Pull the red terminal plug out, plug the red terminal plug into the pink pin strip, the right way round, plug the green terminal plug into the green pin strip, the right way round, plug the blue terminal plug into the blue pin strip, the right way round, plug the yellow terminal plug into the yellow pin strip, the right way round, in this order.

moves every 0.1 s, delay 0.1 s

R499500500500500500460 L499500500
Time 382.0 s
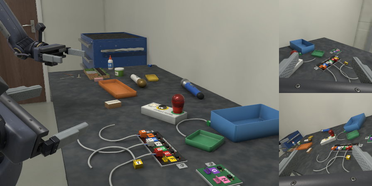C517 R463543369550507587577543453110e418469348 L443539489588507453453502412110e357466505

R503502504499500500460
R508506511498501501460
R513510518495502501500
R519513523490504502460
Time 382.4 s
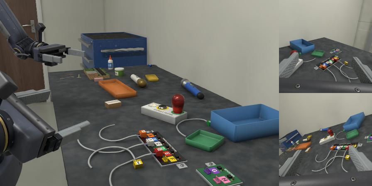C517 R466545372550509586576543451088e418469348 L443540489588507453453502412110e357466505

R523517527485507503460
R527520531481509503460
R527521531479509503468
R525521529479508504500
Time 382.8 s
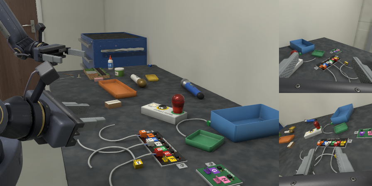C517 R477553385557531576569532435033e415465356 L443540489588507453453502412110e357466505

R524520528480507505500
R524519527482506506500
R523518526483506507500
R522518526484506508500
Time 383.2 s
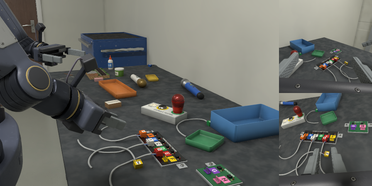C517 R488562397560555558560517422023e412464359 L443540489588507453453502412110e357466505

R517514521487504508500
R510508513492503506500
R507504508495503504500
R505504507496502504500 L499499500
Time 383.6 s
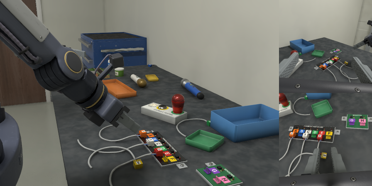C517 R495568404557569545554510417023e418466354 L443540489588507453453502412110e357466505

R505505507497502503500e513503501
R505505507497502503500e512501507
R505504508496501504500e512500509
R506505509495502505500e515501509
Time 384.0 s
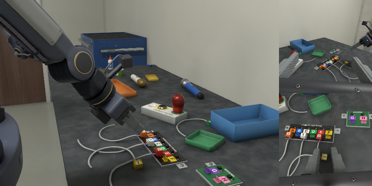C517 R497570408554574540551508415023e424468354 L443539489588507453453502412110e357466505

R513510515492505508500
R519516522489508513500
R519517524489508514500
R516515522490507513500
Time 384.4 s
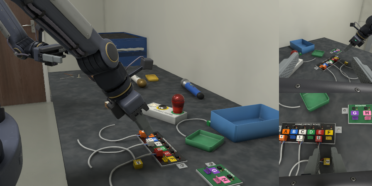C517 R504576416543587525543504410023e437470359 L443539489588507453453502412110e357466505

R513513519492507510500
R510511516495506508500
R507509511497504506500
R505507508498502504500
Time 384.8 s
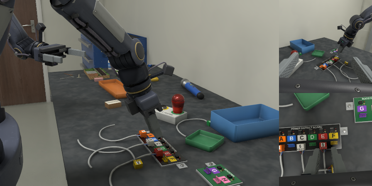C517 R510582424531594512534501406023e453478367 L443540489588507453453502412110e357466505

R503504504499501502500
hold
R499499499
hold
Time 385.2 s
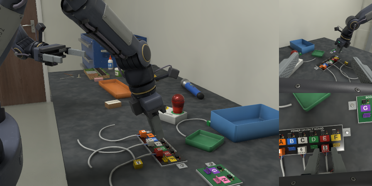C517 R511584425528595510532500405023e457480370 L443539489588507453453502412110e357466505

hold
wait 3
R498499499
hold
R499499500
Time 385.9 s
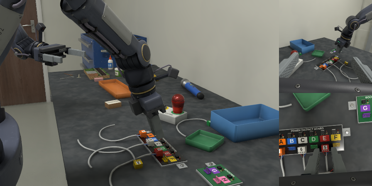C517 R511583425528595510532500405023e456480370 L443539489588507453453502412110e357466505

hold
R500502500
R499506500
R499510500
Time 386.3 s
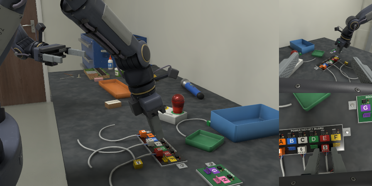C517 R511584425528595510532500405023e457480370 L443539489588507453453502412110e357466505

R500513501
R500515501
R499515501
R499514500
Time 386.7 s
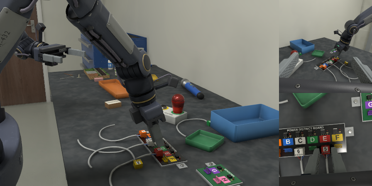C517 R511591426528595510532500405023e460482372 L443539489588507453453502412110e357466505

R499512500
R499510500
R499508499
R500505499
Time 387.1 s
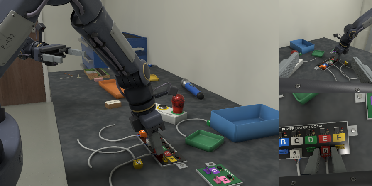C517 R511596426528595510532500405023e462485374 L443539489588507453453502412110e357466505

hold
hold
R499499500500500500486
hold
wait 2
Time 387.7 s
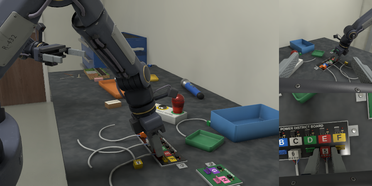C517 R511597426528595510533500405023e463485374 L443539489588507453453502412110e357466505

hold
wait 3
R499495500
R499491500
R499485500
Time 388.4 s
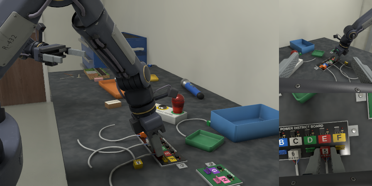C517 R511597426528595510533500405020e463485374 L443540489588507453453502412110e357466505

R499481500
R499483499
R499489499
R500494500
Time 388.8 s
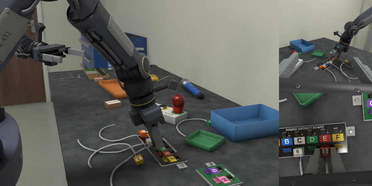C517 R511591426529595510533500405020e460483372 L443539489588507453453502412110e357466505

hold
hold
hold
R500499498
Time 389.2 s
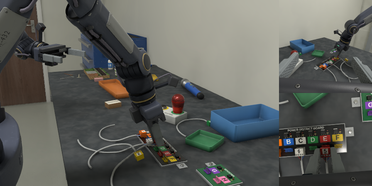C517 R511589426528595510533500405020e460482372 L443540489588507453453502412110e357466505

R505499493
R510499487
R516499481
R520498477
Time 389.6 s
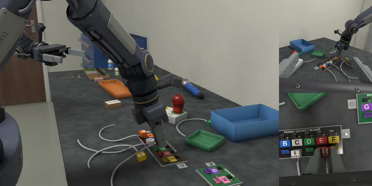C517 R514589423528595510533500405020e460483370 L443539489588507453453502412110e357466505

R524498472
R526499469500501499500
R526499469
R524499471
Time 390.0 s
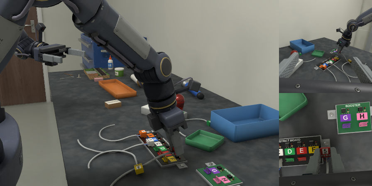C517 R524589411529595510532500405020e461486363 L443539489588507453453502412110e357466505

R522499474
R520500477
R516500480
R513501484
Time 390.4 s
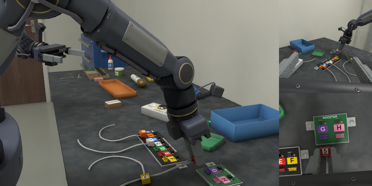C517 R534589399529595510532500405020e463490357 L443539489588507453453502412110e357466505

R511500487
R508501490
R504501494
hold
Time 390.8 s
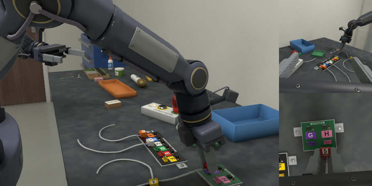C517 R539590393529595510532500405020e464493354 L443539489588507453453502412110e357466505

hold
hold
hold
hold
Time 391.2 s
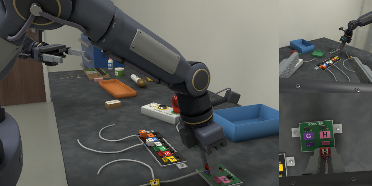C517 R540590393529595510532500405020e464493354 L443539489588507453453502412110e357466505

R499498501
hold
hold
hold
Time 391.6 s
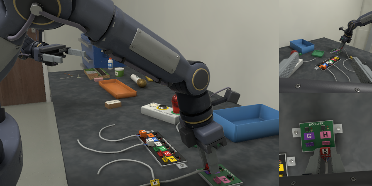C517 R540590393529595510532500405020e464493354 L443539489588507453453502412110e357466505

hold
hold
R501501500
R503503500500500501500
R504505500
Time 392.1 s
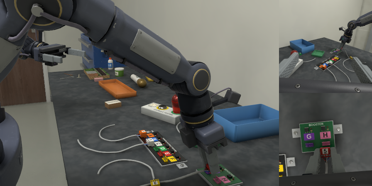C517 R540590393529595510532500405020e464493354 L443539489588507453453502412110e357466505

R504505500
R503505500499500500500
R501504500
R500504500
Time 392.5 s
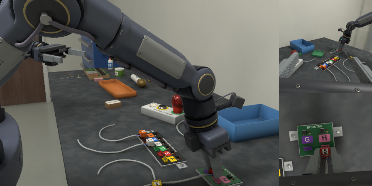C517 R542593393528596509532500405020e467496355 L443539489588507453453502412110e357466505

R499503500
R499503500
R499504500
R499504500
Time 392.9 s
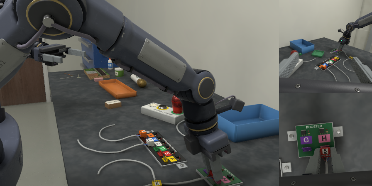C517 R542595393528596509532500405020e468497355 L443539489588507453453502412110e357466505

R498505500
R498507500500500501500
R498508499
R498510499
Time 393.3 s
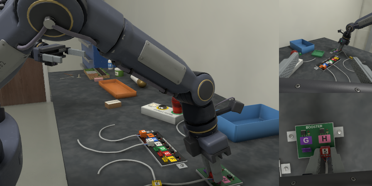C517 R542596393529595509532499405020e468497356 L443539489588507453453502412110e357466505

R498511499
hold
hold
hold
R498502499
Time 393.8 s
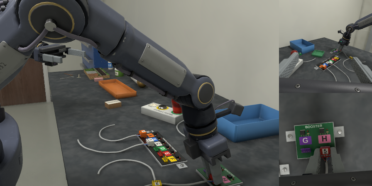C517 R542597393529595509532500405020e469498355 L443540489588507453453502412110e357466505

R499498500
R499497500500500500500
hold
hold
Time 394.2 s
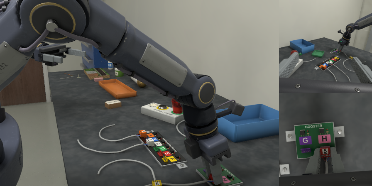C517 R542597393528596509532500405020e468498355 L443540489588507453453502412110e357466505

hold
R499498500
R499498500500500500510
R499499500500500500503
R499498500
R499496500
R499494500
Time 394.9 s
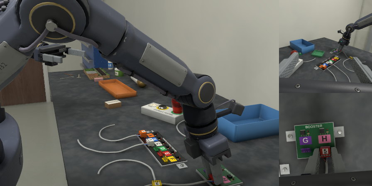C517 R542597393528596509532500405023e469498355 L443539489588507453453502412110e357466505

R499492500
R499489500
R499484499
R498479499500500500527
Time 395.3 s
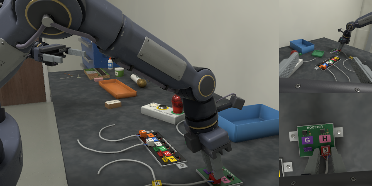C517 R542593394528596509532500405023e467497355 L443539489588507453453502412110e357466505

R495472498
R490468496
R482472492
R474482489
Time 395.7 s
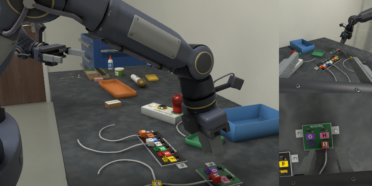C517 R539580392528596509532500405046e462491354 L443539489588507453453502412110e357466505

R473492488
R476500490
R486502494
hold
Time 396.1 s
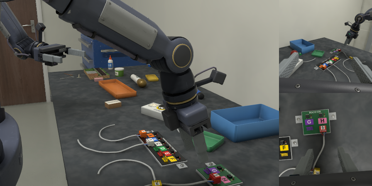C517 R530578388528595509532500405050e452483351 L443539489588507453453502412110e357466505

hold
hold
hold
R499495500e500494503 L499495500e500496500
R499488500e500487503 L499488500e500489500
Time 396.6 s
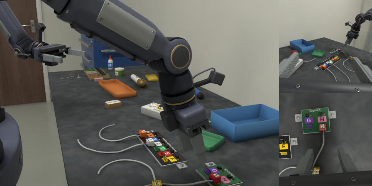C517 R529578387528596509532500405050e452483350 L443539489588507453453502412110e357466505

R499480500e500482501 L499481500e500482500
R499476500e499479500 L499476499e496479497
R499474500e499478500 L499474500e494479496
R499477500e500480500 L498478500e498480499
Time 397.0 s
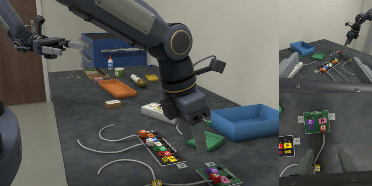C517 R529570387528596509532500405050e451476351 L443532489588507453453502412110e356459504

R499479500e501481500 L498480500e501480500
R499479500e501480500 L499479500e501479500
R499479500e500480500 L499479500e501480501
R499480500e501480500 L499480500e501480501
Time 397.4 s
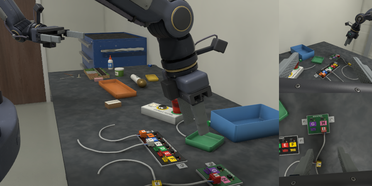C517 R529561387528596509532500405050e451467351 L443522489588507453453502412110e355450503

R499482500e502481500 L499482500e504481503
R499488500e503484500 L499488500e509483506
Le507492505
R499499500
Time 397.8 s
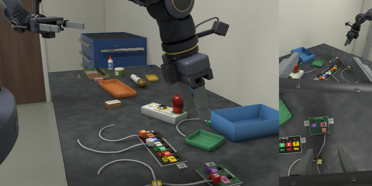C517 R529553387528596509532500405050e451458351 L443515489588507453453502412110e357441505

hold
hold
hold
B500501500
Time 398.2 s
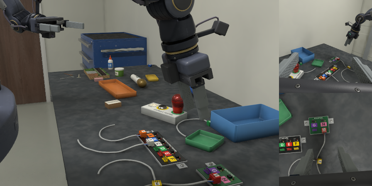C517 R529553387528596509532500405050e452458351 L443515489588507453453502412110e357441505

B503506499
B507514498
B512523497
B516532496
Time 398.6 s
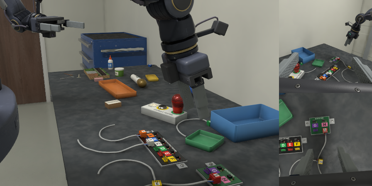C517 R529553389528596509532500405050e451458354 L443515491588507453452502412110e358441508

B520539495
B523546494
B526551493
B528555492
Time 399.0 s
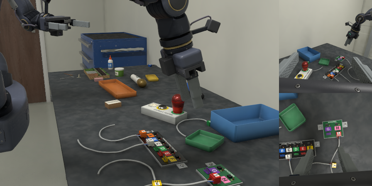C517 R529553404528596509531500405050e451458371 L445515506587507452451502413110e360441527

B529558492
B530559492
L498499500 B530560492
B530560492
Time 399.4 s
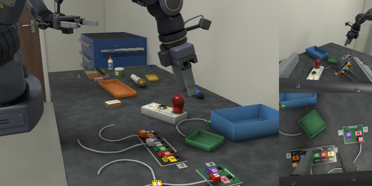C517 R530553431528596508528500404050e452458397 L449515535586507449449502414110e364441555

B529557492
B526552493
B523547494
B521542494
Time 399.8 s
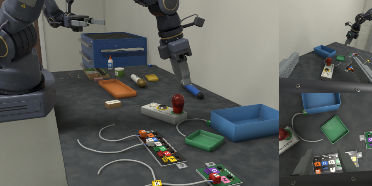C517 R532553455528596507526500403050e453458423 L453515562585507447447502415110e368441583

B517534495
B513525497
B509517498
B504508499
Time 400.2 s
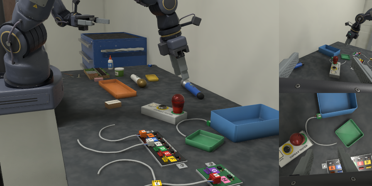C517 R533553470529596507524500403050e453458439 L456515578584507446446502416110e371441601

hold
hold
hold
hold
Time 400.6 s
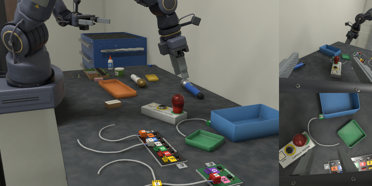C517 R533553471529596507524500403050e453458442 L456515579584507446446502416110e372441603

hold
hold
R506504503500506501500
R513508507500513502500
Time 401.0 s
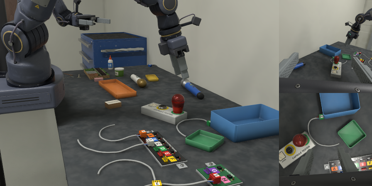C517 R533553472528596507524500403050e454458442 L456515580584507446446502416110e372441603

R518512509500520502500
R520513510499526502500
R520513509499529502500
R519514509499531502500
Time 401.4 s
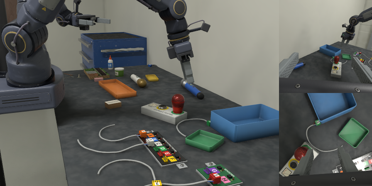C517 R541558475526597499496500400050e463463448 L456515580584507446446502416110e372441603

R517514508498531501500
R516513507498531499500
R516514507497531498500
R515516507497531497500
